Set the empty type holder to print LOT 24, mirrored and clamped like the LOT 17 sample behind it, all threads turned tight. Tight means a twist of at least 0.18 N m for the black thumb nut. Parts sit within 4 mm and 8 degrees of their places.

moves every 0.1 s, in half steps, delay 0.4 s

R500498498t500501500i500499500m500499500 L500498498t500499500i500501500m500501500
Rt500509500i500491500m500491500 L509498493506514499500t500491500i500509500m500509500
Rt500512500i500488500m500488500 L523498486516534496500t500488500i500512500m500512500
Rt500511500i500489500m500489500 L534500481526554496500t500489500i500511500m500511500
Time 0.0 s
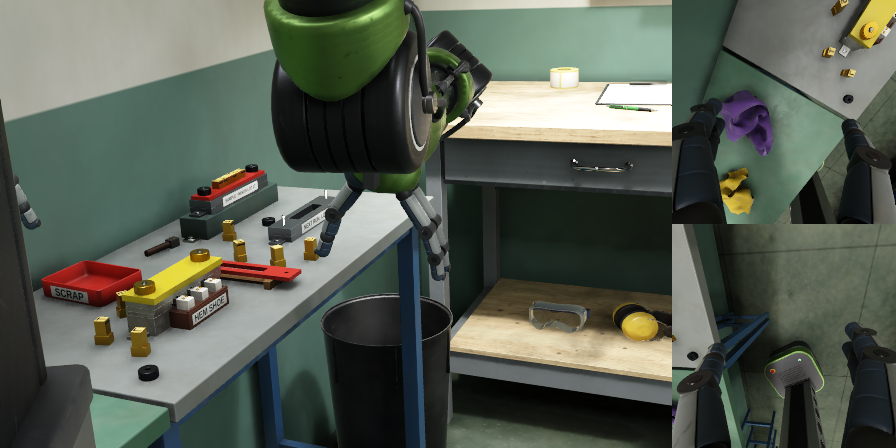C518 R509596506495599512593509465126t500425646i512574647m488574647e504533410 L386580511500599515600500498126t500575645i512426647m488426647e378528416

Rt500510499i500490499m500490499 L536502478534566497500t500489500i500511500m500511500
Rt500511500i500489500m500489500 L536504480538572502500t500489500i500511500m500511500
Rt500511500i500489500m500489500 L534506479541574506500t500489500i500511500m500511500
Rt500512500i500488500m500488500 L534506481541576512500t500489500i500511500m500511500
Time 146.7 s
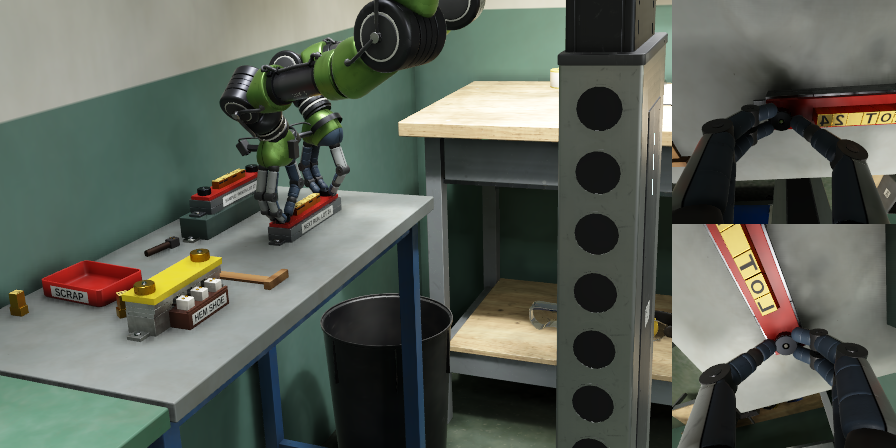C518 R488622684500600500426500567016t500483644i512517646m488517646e553535674 L470622645500600500555500583016t500516644i512484646m488482647e522539577

R500498498500634500500 L504500496500626498500
R500496498500636500500 L504498496500628498500
R500496500500638502500 L502498496500630498500
R500496500500638502500 L502498496498630500500
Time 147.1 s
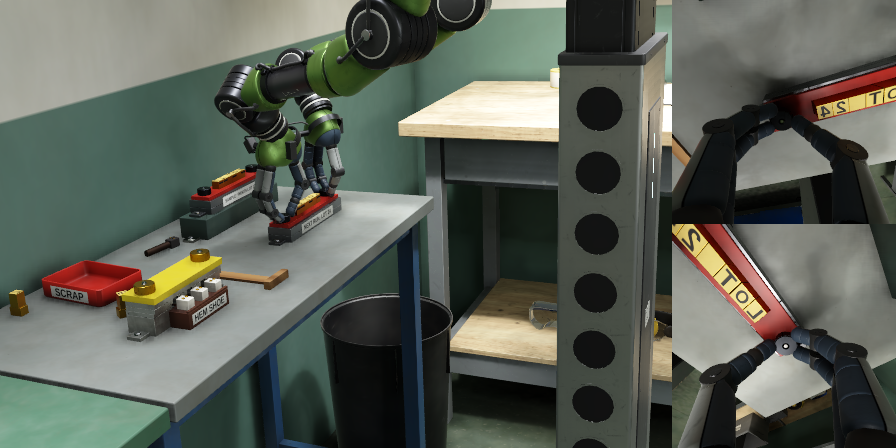C518 R488622684500600500452500588016t500483644i512516646m488516646e556536675 L470622645499600500579501561015t500516644i512485646m488483646e519538580

R500496500500638502500 L502498496498630500500
R500498500500638502500 L502498496498630500500
R500498500500636502500 L500500496498626500500
R500498500502626502500 L500500496498618500500
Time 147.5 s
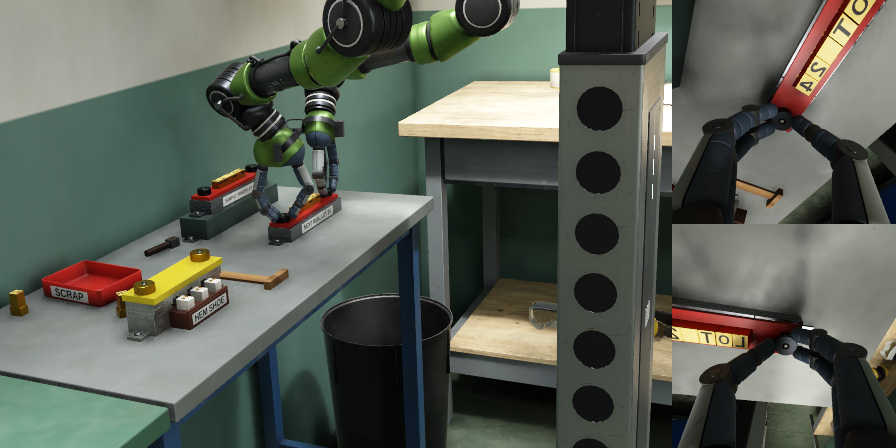C518 R488622684501600501529499596016t500483644i512516646m488516646e568539672 L470622645500600501599501490015t500517644i512485646m488483646e511534589

R500496500502616504500i500489496 L500498498498608500500t500487495m500512496
R500496500502566504500t500507498i500495499m500495499 L500498498498562500500t500494498i500506498m500506498
R500496498500496504500t500499500i500501500m500501500 L502498498500494500500t500501500i500499500m500500499
R502496498500436502500t500498500i500501500m500501500 L502498500500436500500t500502500i500498500m500499500
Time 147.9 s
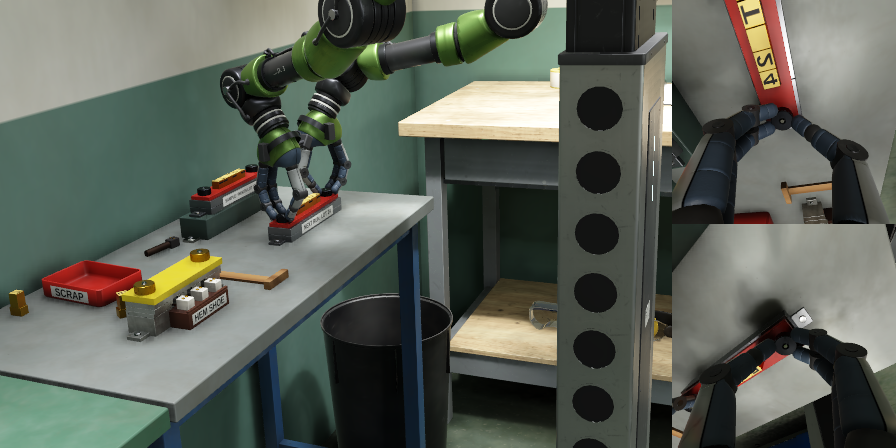C518 R488622685502600500589498546016t500483644i512516646m488516646e579540667 L470622644500600501566501425015t500517644i512485646m488483646e509532596

R500498498500402502500t500497500i500502500m500503500 L502498500500402500500t500503500i500497500m500498500
R500498496500390502500 L502498500500390500500i500497500m500498500
R500496496498384502500i500502500 L502498500500386500500t500502500
R502496496498384500500i500502500 L504498500502384500500
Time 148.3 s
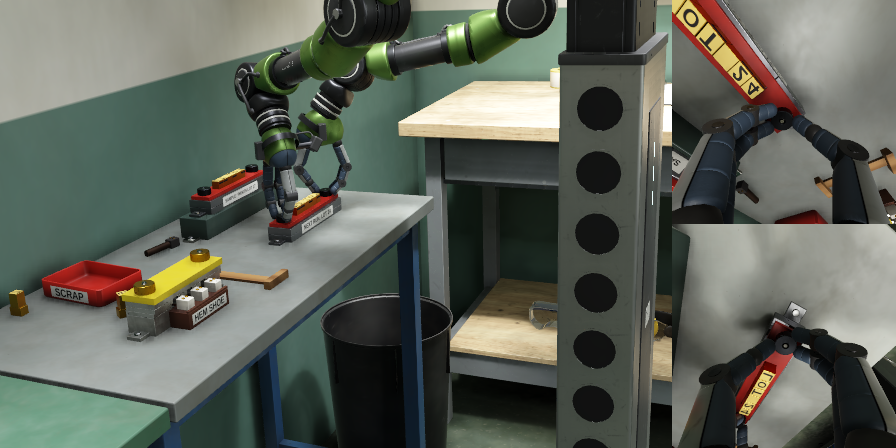C518 R488622685501600500598499519019t500481645i512517646m488517646e584540666 L470622644500600500544500410018t500518644i512484647m488482647e511532597

R502496498498384500500t500499500i500502500m500501500 L504498500502384500500
R502496498498400500500i500502500m500501500 L504498498500400498500i500498500m500499500
R502498498498436500500t500498500m500502500 L502498498500436498500t500501501
hold
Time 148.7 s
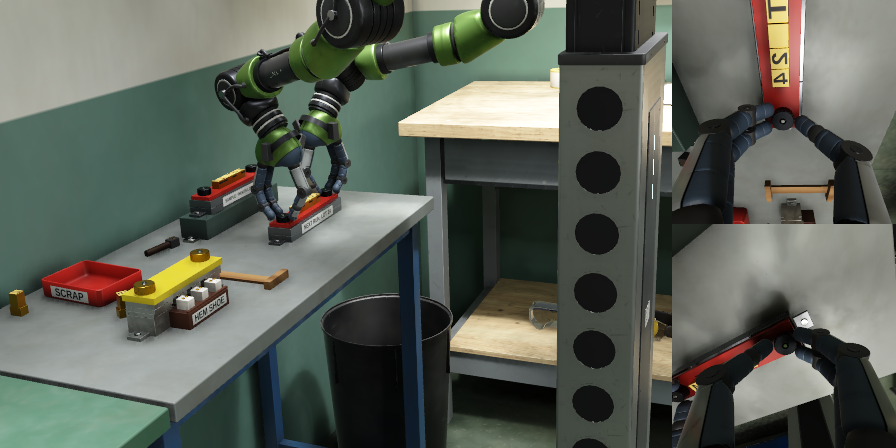C518 R488622684501600500568499573023t500479645i512519646m488520646e578540668 L470621645499600500589501453023t500521644i512481647m488480647e509532595

Ri500501500 Lt500501501i500499500
R502498500500498500500 Lt500501500
hold
hold
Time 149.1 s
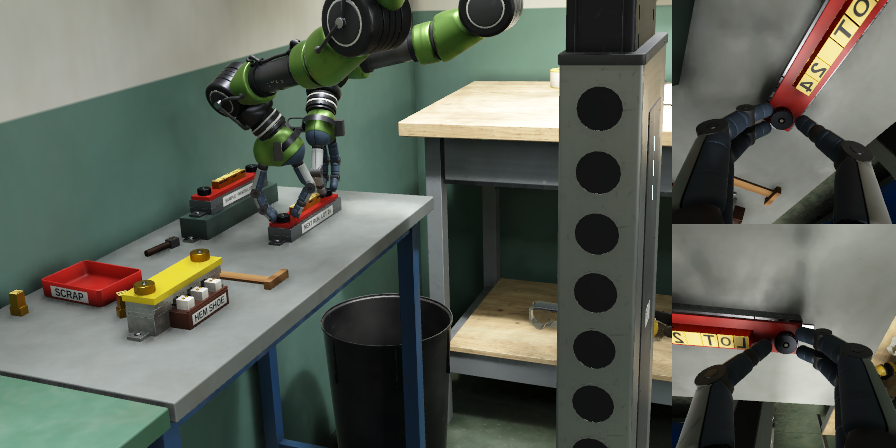C518 R488622684500600500523500597026t500478645i512521646m488521646e569539671 L470621645500600500600500503026t500522645i512479647m488479647e511534589

hold
hold
L502500498
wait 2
R502500498500460500500 L500500500500460500500
R502500498500420500500 L500500500500420502500
R502498500500390500500 L500500500500390502500
R502496500500380500500t500503500i500496500m500497500 L500498500502380500500t500497500i500505500m500505500
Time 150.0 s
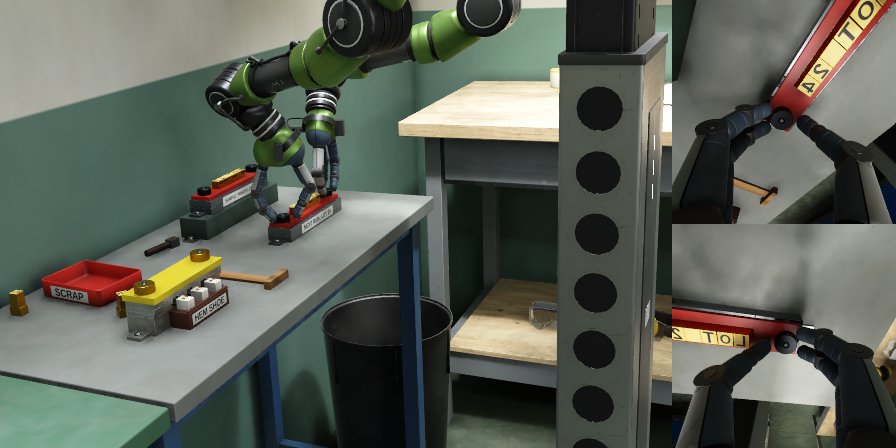C518 R488622684500600500521500598028t500477645i512522646m488522646e568539672 L470622645500600500600500505027t500523645i512478647m488479647e511534589

R504496498500378500500t500510500i500490500m500490500 L500498500502378500500t500490500
R504496498500384498500t500506499i500495499m500495499 L502498500502384500500i500505500m500506500
R504498498500418498500t500514494i500489496m500489496 L504498500502416500500t500501500i500505500m500506500
R504498500498456498500t500523488i500482492m500483492 L502498500t500499499i500501499m500502499
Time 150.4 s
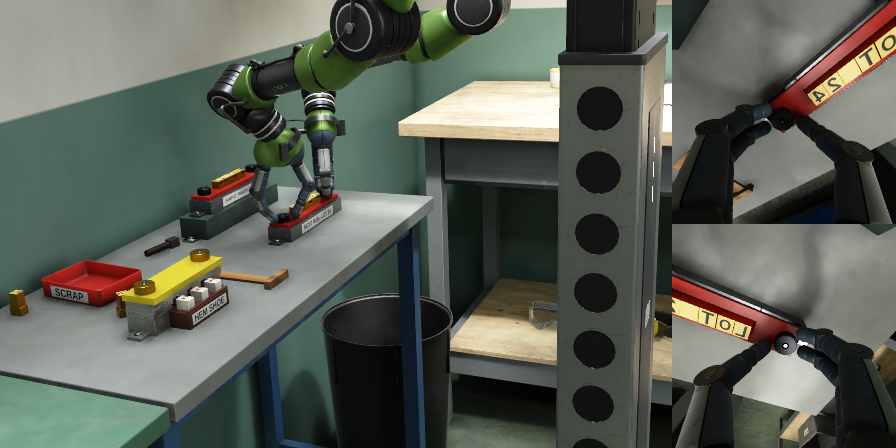C518 R488622684500600500485500599028t500477645i512522646m488522646e562538674 L470622645499600499592501540027t500523645i512478647m488479647e515536584

R502498500t500524487i500480490m500481491 Lt500488495i500509497m500510496
R500498500500496500500t500523488i500477490m500479491 Lt500476489i500516493m500517492
Rt500518492m500479491 Lt500470484i500522490m500523489
Rt500518491i500481492m500482492 Lt500472485i500522490
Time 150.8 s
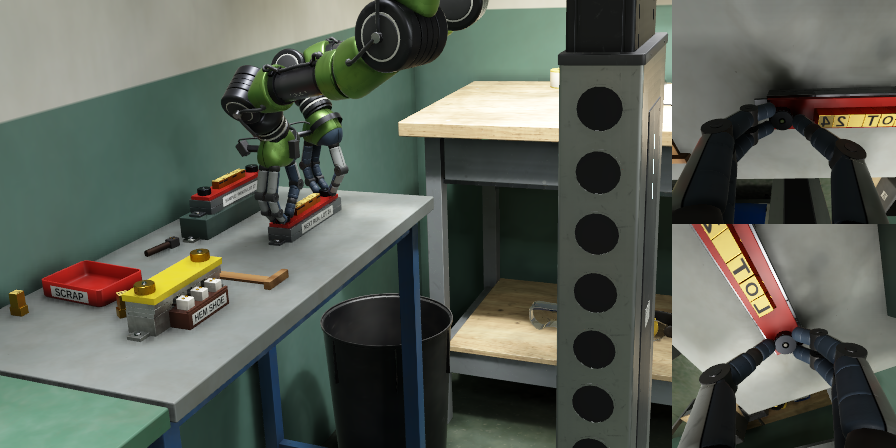C518 R488622684500600500428500569017t500483644i512517646m488517646e554535674 L470622645500600499548501587019t500518646i512483647m488482648e523539576

R502504498500518500500t500519491 L500498498500518500500t500473486i500523490m500523490
R502508498500550500500 L502498498500548500500t500474487
R502510498500580500500 L502498498500578500500
R502510498502596500500 L502498498500594500500
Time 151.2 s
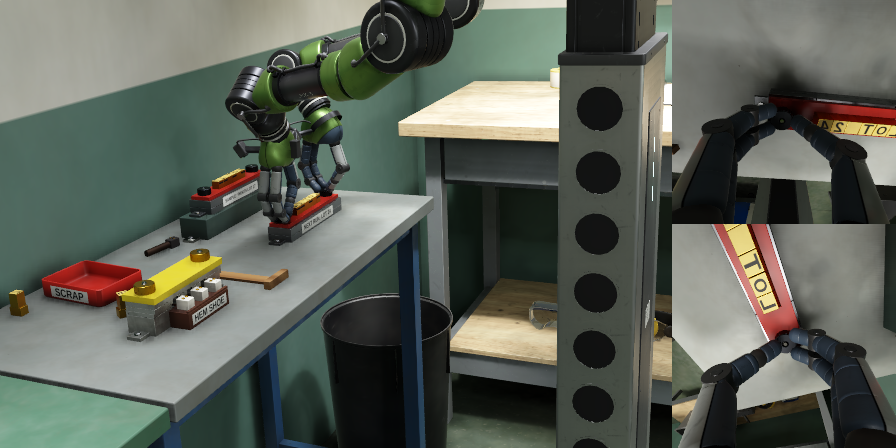C518 R488621684500600500423500564008t500489641i512514645m488514645e553535674 L470622645500600500542500591015t500516644i512484646m488484646e524539575

R502510498502602500500 L502498498500600500500
R500510498500604500500 L502500498498602500500
R500510498500586500500 L502500498498584500500t500477489i500524489m500524489
R502510498500556500500 L502504500498552498500t500479489i500519491m500519491
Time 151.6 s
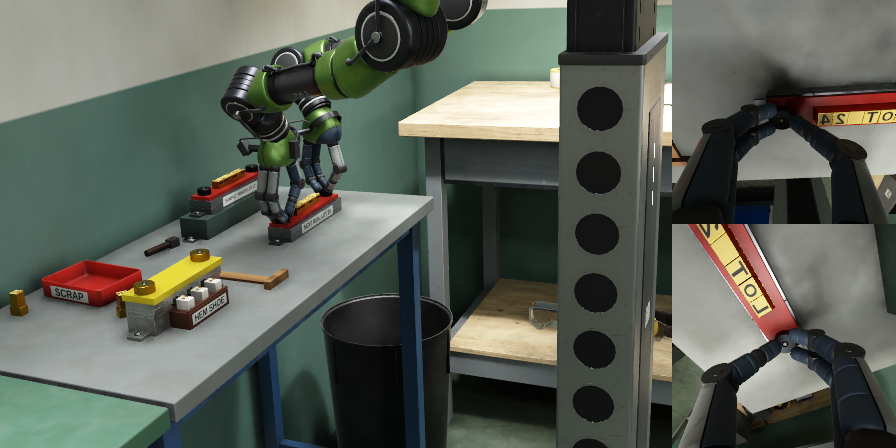C518 R488621684500600500439500579008t500488641i512514645m488514645e555536675 L470622645500600500561500579014t500515644i512484647m488484647e522538578

Li500520491m500520491
L502504500500508500500
hold
hold
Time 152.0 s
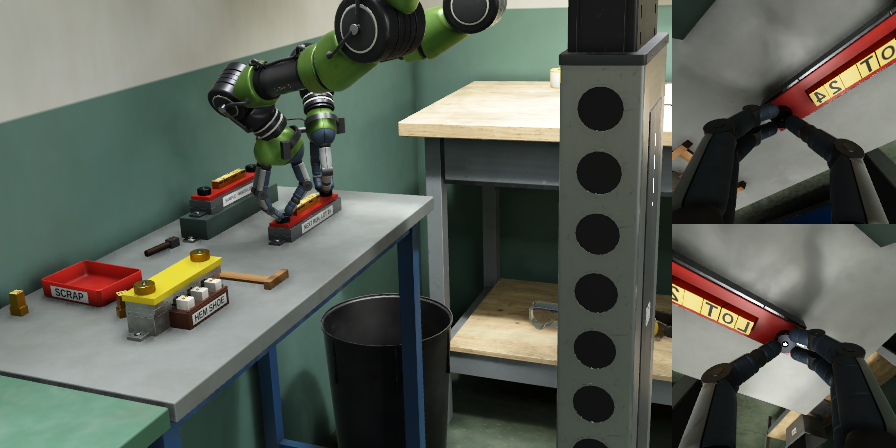C518 R488621684501600500490500600008t500489641i512514645m488514645e562538674 L470621645499600500594501534007t500511642i512486646m488486646e514536585

R502510498500526500500 L502508500500524500500
R500510498500550500500 L502510498500548500500
R500510498500568500500 L502510498500566500500
R500510498500570500500 L502510498498568500500
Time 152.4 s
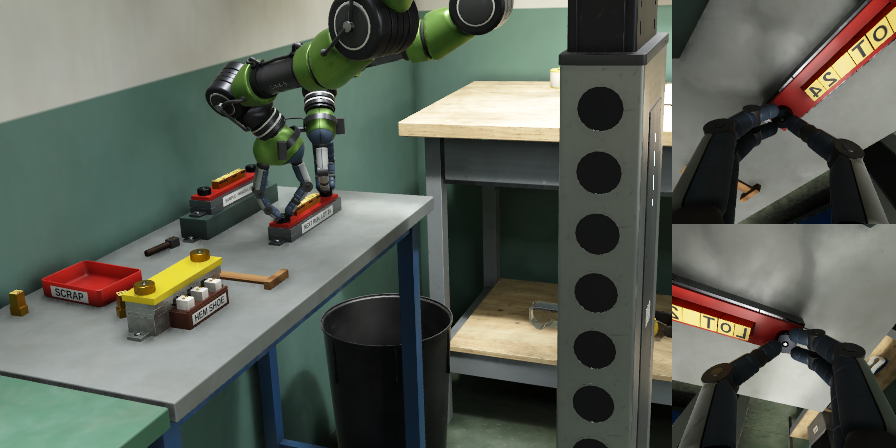C518 R488621684501600500501500600008t500489641i512514645m488514645e564538673 L470621645500600500597500524007t500511642i512486646m488486646e513535586

R500510498500552500500 L502510498498550500500
hold
hold
hold
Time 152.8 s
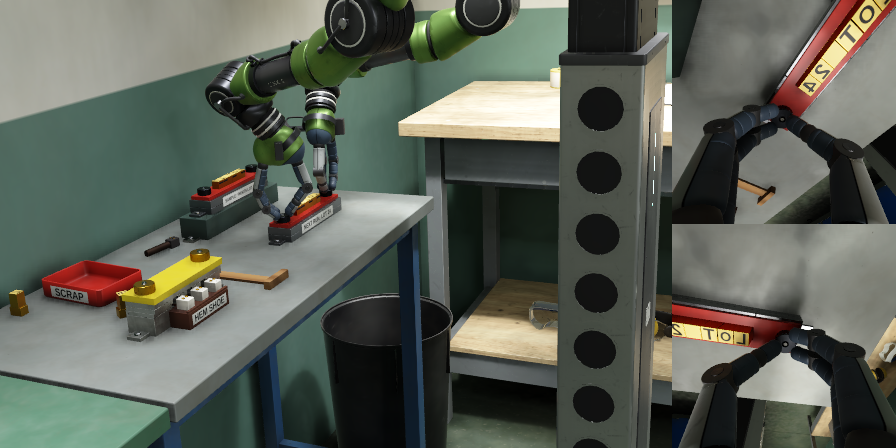C518 R488621684500600500522500597008t500489641i512514645m488514645e568539672 L470621645500600501600500503007t500511642i512486646m488486646e511534589

hold
R500510498500534500500 L502510498500532500500
R500510498500560500500 L502510498500558500500
R500508498500556500500 L502510498500554500500
